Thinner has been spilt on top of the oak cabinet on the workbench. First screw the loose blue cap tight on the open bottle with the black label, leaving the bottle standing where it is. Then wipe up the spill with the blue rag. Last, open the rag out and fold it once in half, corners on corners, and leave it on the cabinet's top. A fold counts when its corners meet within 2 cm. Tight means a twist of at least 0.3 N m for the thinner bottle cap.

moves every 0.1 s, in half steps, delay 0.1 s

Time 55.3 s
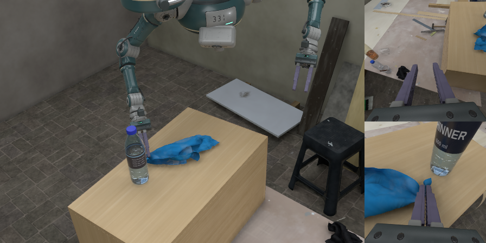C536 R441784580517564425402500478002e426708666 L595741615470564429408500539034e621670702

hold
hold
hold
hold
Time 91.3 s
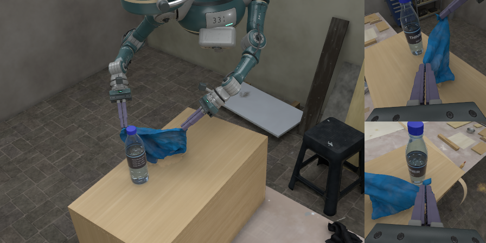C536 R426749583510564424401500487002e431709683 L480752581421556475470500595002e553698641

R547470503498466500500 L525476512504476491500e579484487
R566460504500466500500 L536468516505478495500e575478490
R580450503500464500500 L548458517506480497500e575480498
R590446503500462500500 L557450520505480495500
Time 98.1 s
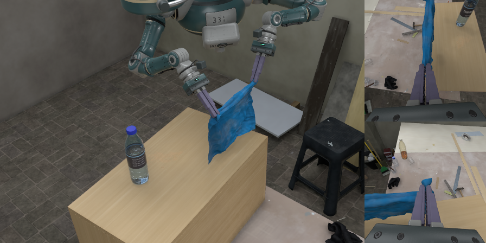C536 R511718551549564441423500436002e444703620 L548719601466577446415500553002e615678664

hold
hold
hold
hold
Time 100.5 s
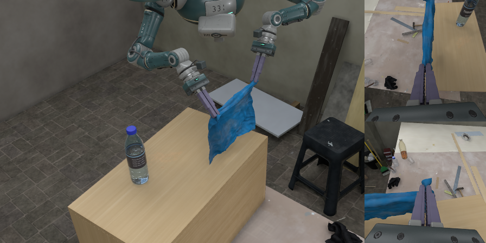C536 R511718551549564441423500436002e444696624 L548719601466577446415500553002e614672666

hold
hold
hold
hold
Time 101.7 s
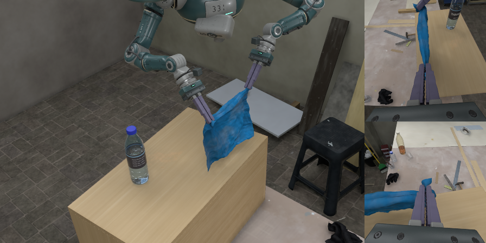C536 R506729556546567441421500438002e441698629 L542729605452567443423500564002e614678672

R460566534504504505500 L456568534486518513500e480552535
R460564534504504505500 L456564534487520514500e474554535
R459562532503506503500 L458560533491518510500e471548525
R458560533503506503500 L458558533495516504500e471540512
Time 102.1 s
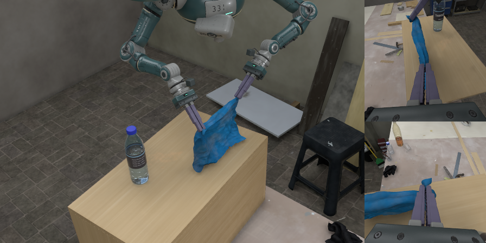C536 R498743563543570442420499440002e435699638 L533743612439557445433500574002e610689679

R456556534503508501500 L456556534498516501500e469534504
R456556534503508503500 L455556536500516500500e470532502
R456554534503508503500 L456554536500516500500e470530500
R454552535503508503500 L455552536500516500500e468528496
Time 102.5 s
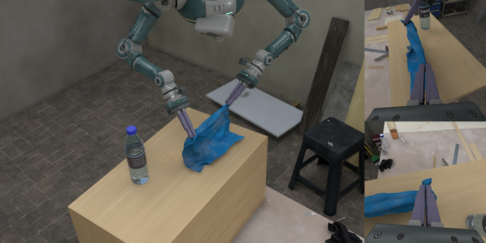C536 R489755570539571442417499444002e431700646 L524755619432555451441500581002e604697680

R451546538503508501500 L451546538500516500500e469524494
R449540539503506501500 L451538538500514500500
R449532539503506501500e485494541 L449532539501512497500
R450524536503506501500e492498547 L451526538504508494500
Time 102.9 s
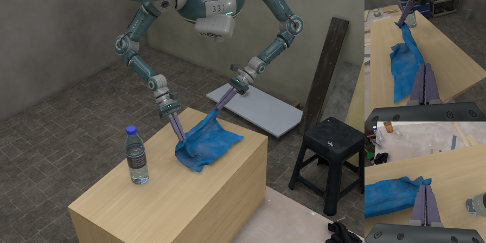C536 R478764578535573441414500448002e428699654 L514764627427555458450500587002e597702680

R450518536501506502500e495498550 L451518538504506494500e460530530
R451514538501506502500e495494550 L451514538504506494500e456528536
R449512539e494490548 L449512539504506494500e453526537
R449510539501504502500e489486541 L451510538503506492500
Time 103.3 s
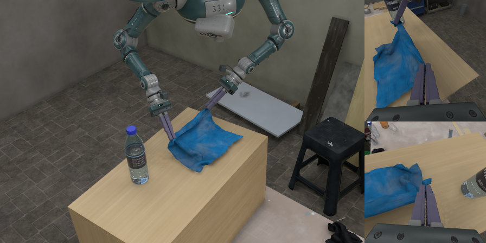C536 R468767586532574441412500452002e426698664 L503767635428559463455500589002e589708685

R455510532501506502500e489484531 L458508533503506492500
R467506525e491486519 L467506525504506494500
R481504512500504500500 L482504514503504497500
R493502505
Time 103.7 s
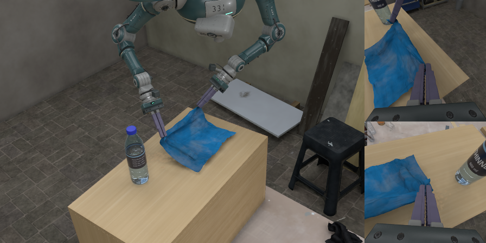C536 R460769592530574440411499454002e424695670 L495769641429563468458500591002e581712689

hold
L500500500
hold
hold
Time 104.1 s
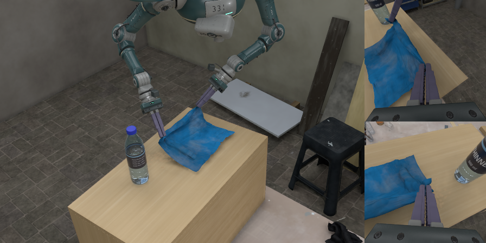C536 R460769592530574440411499455002e424695671 L495769641429563468459500591002e580712690

hold
hold
hold
R510496492499500498500 L510494492500492500500e494502522
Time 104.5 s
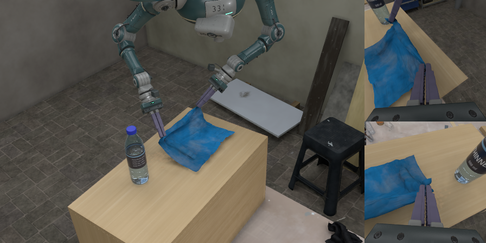C536 R460769592530574440411499455002e424695671 L495769641429563468459500591002e580712690

R525492481496502495500 L525492481499482498500e489502541
R542490467494504496500 L544492466501476497500e493500544
R554492458492504497500e554548495 L559492455501476497500e502498530
R559498454492502497500e559548486 L562500452499476498500e504498520
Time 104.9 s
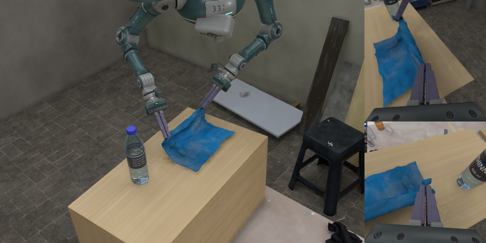C536 R466768587531572437410500456002e427698671 L501768636434564460448500585002e579712696

R557508454492502497500e559544480 L559510455499476498500e495498519
R552520459494502496500e564540477 L556520457500474500500
R549528462495502498500e566536477 L552526459500474500500e481504512
R546534465495504498500e565530473 L549534462500474500500e472506512
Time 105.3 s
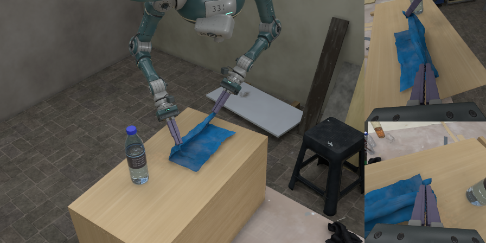C536 R477770578532568433409500458002e439707667 L513770627442564449434500575002e579712699

R542538467e562524472 L544538466500472500500e462508512
R533534475497504497500e555518477 L536534472500472500500e453506513
R523530482497504497500e544512481 L528530479499474498500e448506515
R516528487e536508483 L521530487501478497500e452504509
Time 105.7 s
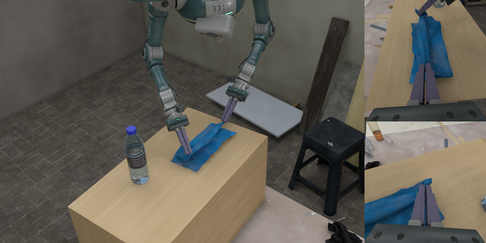C536 R485777572531565431408501460002e452713662 L521777620453564439421500561002e572713701

R514528487498502501500 L517530489502482499500e460504502
R515530489 L517530489500484500500e465502495
R514530492500502500500 L515530489500484500500
R511528491 L513528490500482500500
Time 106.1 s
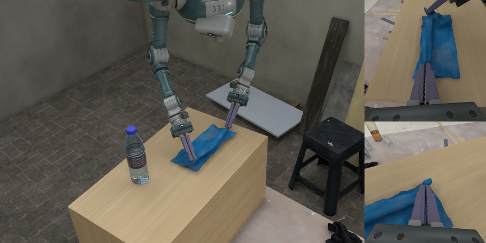C536 R489783569530564429408500461002e458714657 L525783618461564434414500550002e564714701

R510524492 L511524491500484500500
R504514494 L507514495500490500500
hold
L500500500
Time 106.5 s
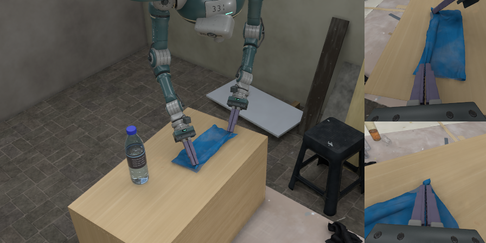C536 R490787568530564429408500461002e460713651 L527787616467564430409500542002e560714699

hold
hold
R501500502 L503496497
L507492495
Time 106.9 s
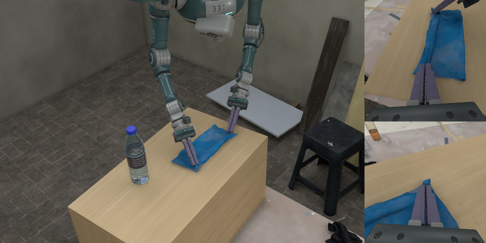C536 R490787568530564429408500461002e460713651 L527787616467564431409500542002e560714699

R501502502 L511494491e493500503
R501502502 L513498490e495500498
L511504489e504502490
R502500504 L510510492e511502485
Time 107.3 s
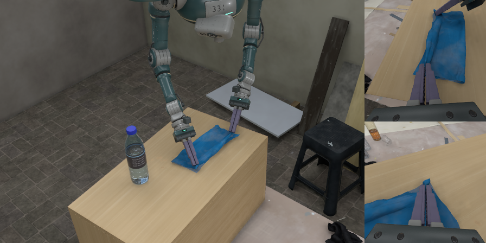C536 R490787568530564429408500461002e460713652 L529786614467564431409500542002e559714699

Le508502488
L502504499
hold
hold
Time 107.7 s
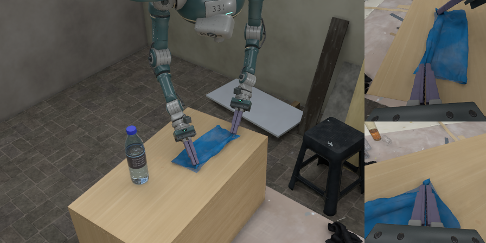C536 R490787569530564429408500461002e460713652 L530788614467564431409500542002e561714697

hold
R498488501 L494484502
R493474505 L492468506
R487460510 L487454510
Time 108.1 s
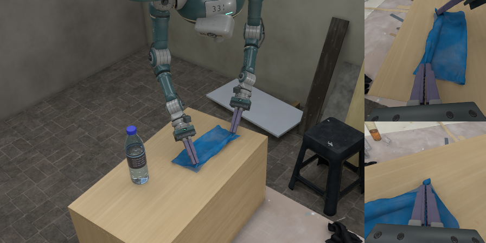C536 R490786569530564430408500461002e460714653 L529785614467564431410500543002e560714698

R483452511500502500500 L485448511
R478450514 L483444511
R476454515 L486446513
R480464515 L489454509
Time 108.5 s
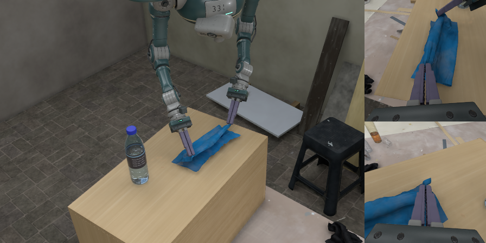C536 R486776572529565429407500462002e459714662 L526775616467564431409500542002e552712706

R486474513 L492464506
R490486507 L494478502
L498492501
R500498500
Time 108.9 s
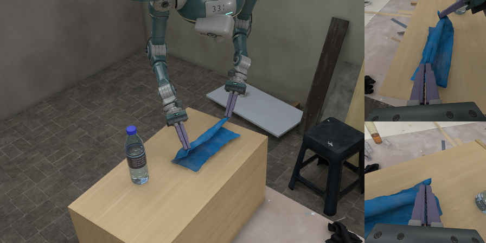C536 R483772574529565429407500462002e456713667 L525768617467564431409500542002e547709710

hold
hold
hold
hold
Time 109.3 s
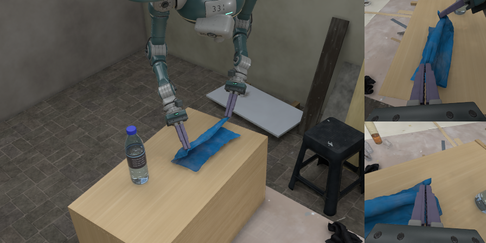C536 R484772574529564429407500462002e456713667 L525769617467564431409500542002e548709710

hold
R507508495 L511504491
R515516489 L521510483
R519528483 L527526478
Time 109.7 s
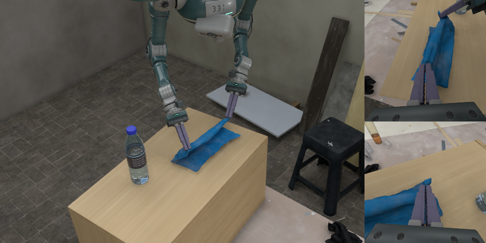C536 R484773573529564429407500462002e457713667 L526769616467564430409500542002e548710710

R521536483 L527542478
R520544485 L525552481
R519544488 L519554488
R513538490 L512548493
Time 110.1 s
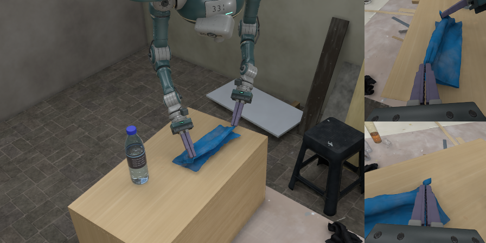C536 R489780570529564429407500462002e460714661 L531778612467564430409500542002e555713703

R510530492 L507542497
R505524496 L504534498
R503520497 L502526499
R499514498 L503516501
